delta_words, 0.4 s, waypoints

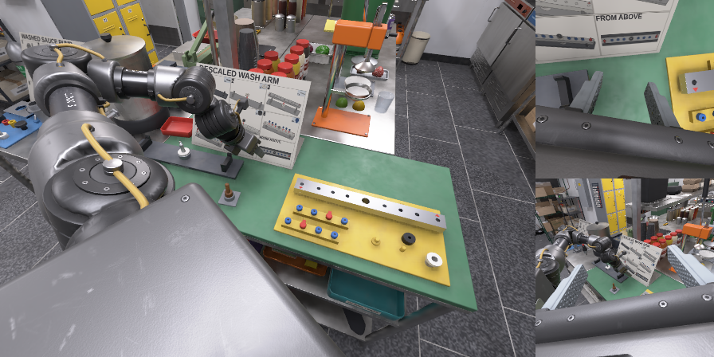R 203 48 108, -47 10 88, 86 -15 48, 110. L -47 494 553, 35 83 44, 78 0 -62, 58. Base. Head 50 49. Camera 629, 0 75 66, 100 0 0

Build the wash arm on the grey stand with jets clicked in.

R right 0 tipaway 0 L right 149 down 15 near 55 tipnear 5 cw 26 tipleft 6 B500500500
